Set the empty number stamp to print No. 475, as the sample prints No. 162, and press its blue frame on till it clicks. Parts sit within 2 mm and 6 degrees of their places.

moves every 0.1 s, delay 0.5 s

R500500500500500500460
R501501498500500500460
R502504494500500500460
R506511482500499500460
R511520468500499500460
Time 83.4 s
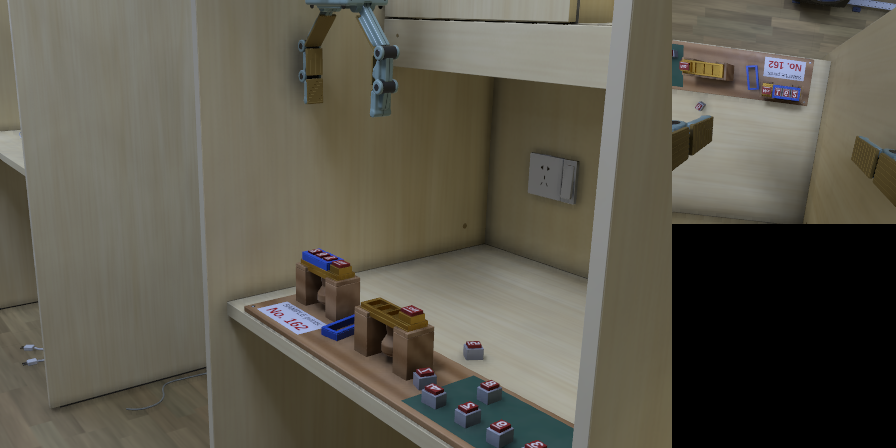C515 R501542573500600500444500583176e411390535

R516529454500499500460
R519535445500499500460
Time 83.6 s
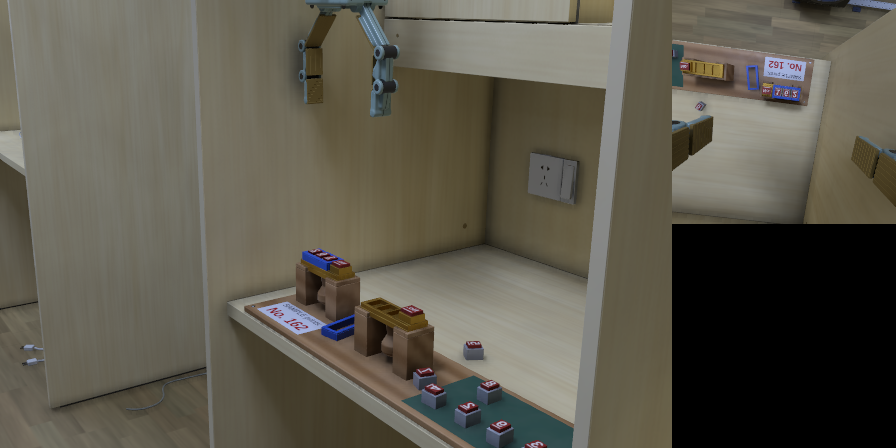C515 R501542573500600500444500583174e411390535

R520538441500499500460
R520539440500499499460
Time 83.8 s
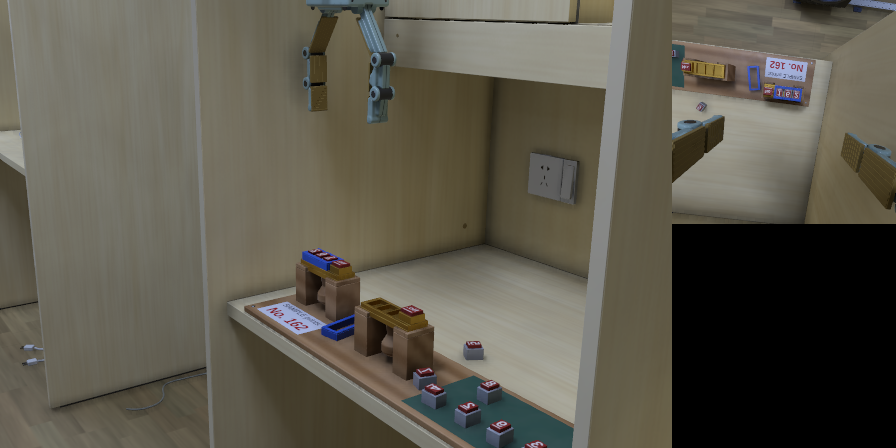C515 R502543571500600500444500583147e412391534

R521539441499498499460
R520538440499498499466
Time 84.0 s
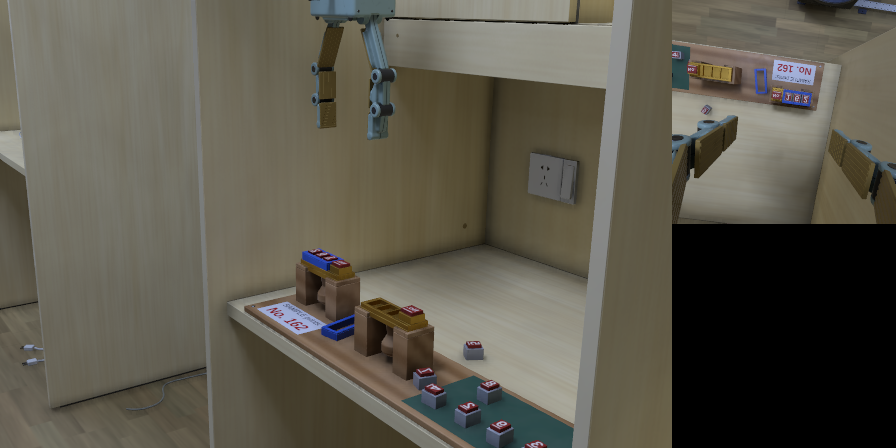C515 R504548563500600500444500583118e414392532

R521539440499498499500
R520538440
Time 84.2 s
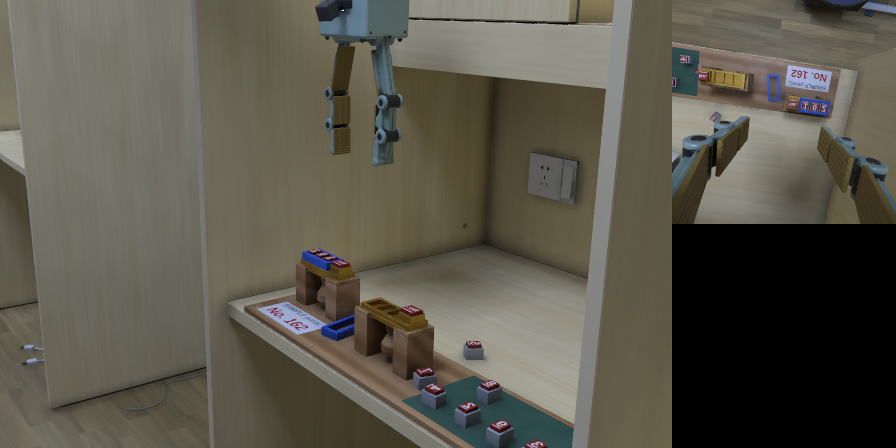C515 R509557549499600501443499582082e423397524

R521538440499499498500
R521539441498498498500
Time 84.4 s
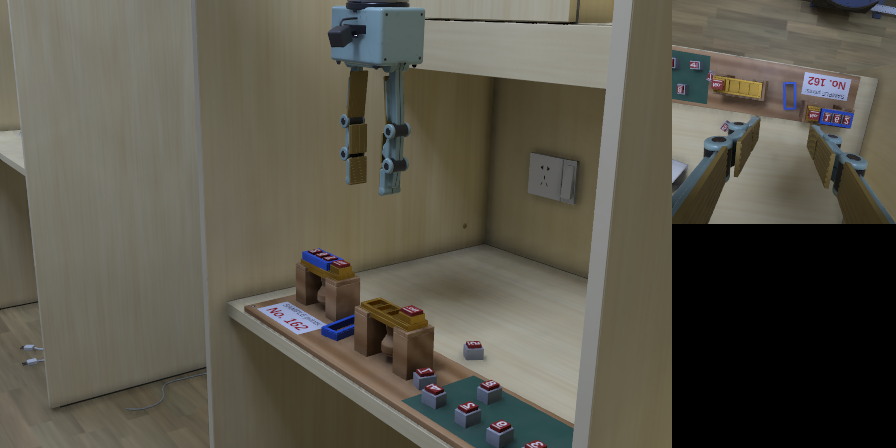C515 R512563539499600501442499581061e426399521

R521539441
R520539445
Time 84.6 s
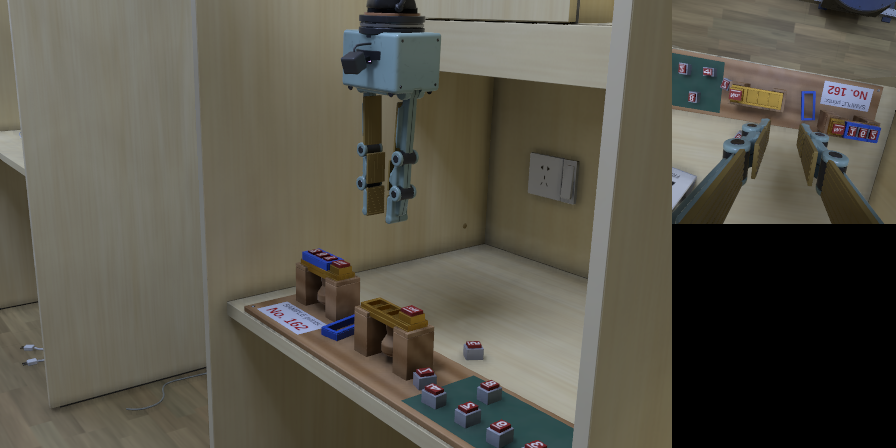C515 R517573524498600501440498580034e435406511

R516539454499499498500
R511539468
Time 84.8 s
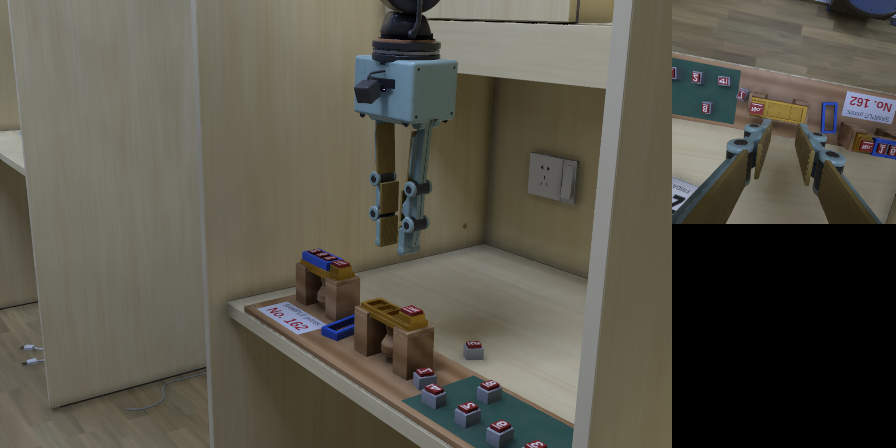C515 R520579515498600502440498580034e438409508

R506535483498499498500
R503531494
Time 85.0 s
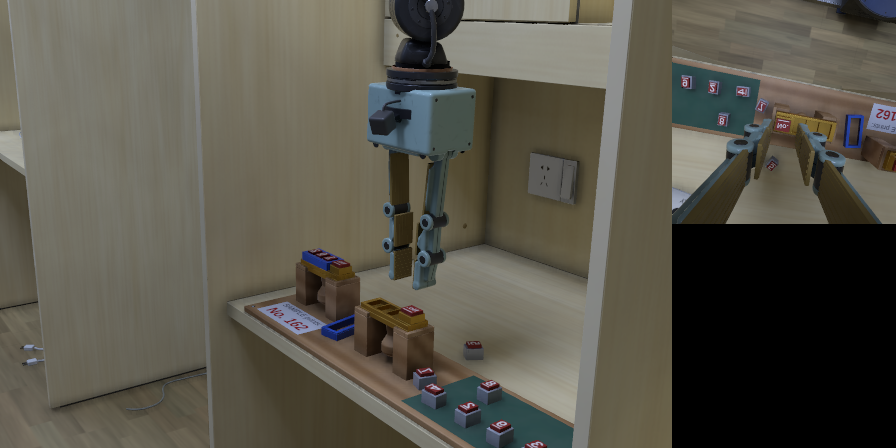C515 R524587503498600501439498579034e444415501

R501523499
R501513500
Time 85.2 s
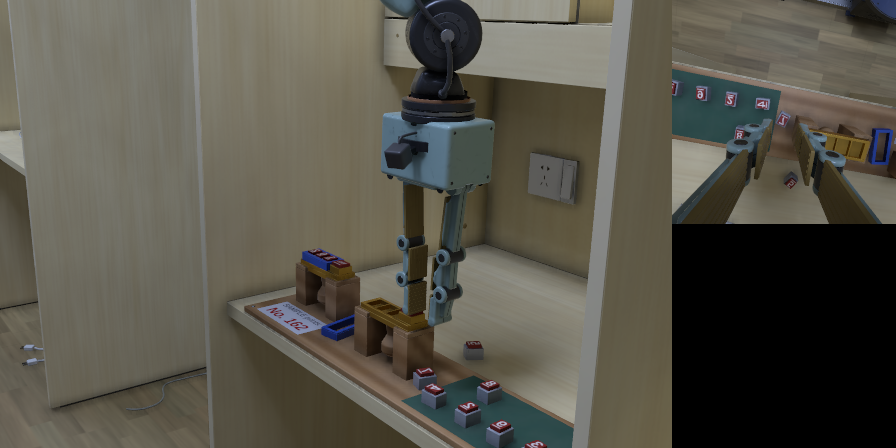C515 R528595491498600501439498579034e449421494

R500505501
R500501501
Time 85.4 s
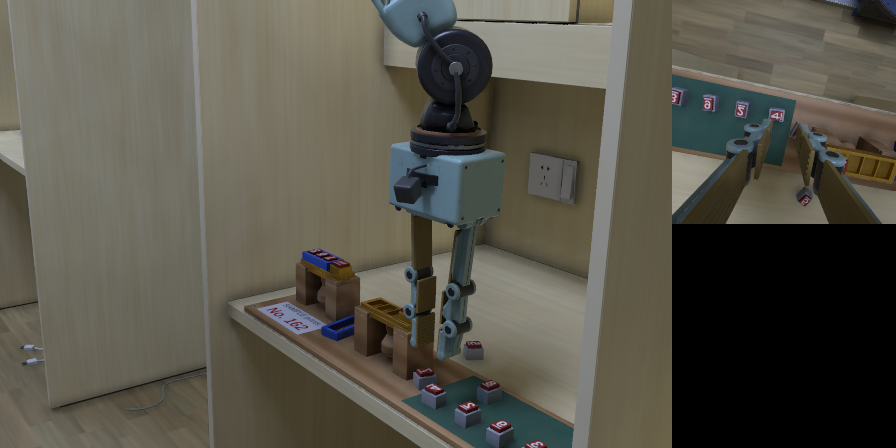C515 R530603486499600502438498578034e453428489

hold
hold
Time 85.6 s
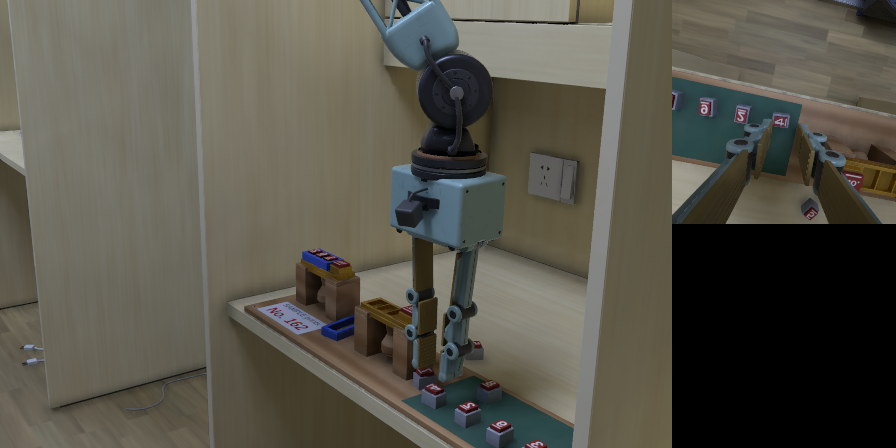C515 R530609485499600501438499578034e456432488

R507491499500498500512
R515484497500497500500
